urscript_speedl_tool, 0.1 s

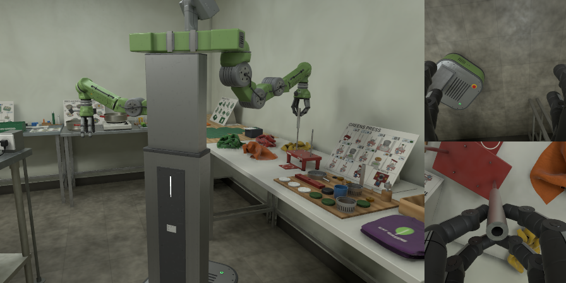R 528 231 1840, -1 100 1, -76 -1 64, 10, tips 18 -12 145, 18 14 146, -18 5 145, -18 -5 145. L -677 328 1677, 0 100 0, -24 0 97, 126, tips 18 74 147, 18 -74 147, -18 -74 147, -18 74 147. Base. Camera 530, 0 22 98, 100 -1 0

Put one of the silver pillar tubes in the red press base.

speedl(in_tool([-0.002, 0.000, 0.025, 0.00, 0.00, 0.00]), a=5) # right
rq_move(255) # right
set_thumb([0.000, 0.000, 0.000]) # right
set_index([0.000, 0.000, 0.000]) # right
set_middle([0.000, 0.000, 0.000]) # right
set_ring([0.000, 0.000, 0.000]) # right
speedl(in_tool([0.000, 0.000, 0.000, 0.00, 0.00, 0.00]), a=5) # left
rq_move(0) # left
set_thumb([0.000, 0.000, 0.000]) # left
set_index([0.000, 0.000, 0.000]) # left
set_middle([0.000, 0.000, 0.000]) # left
set_ring([0.000, 0.000, 0.000]) # left
set_base([0.000, 0.000, 0.00])
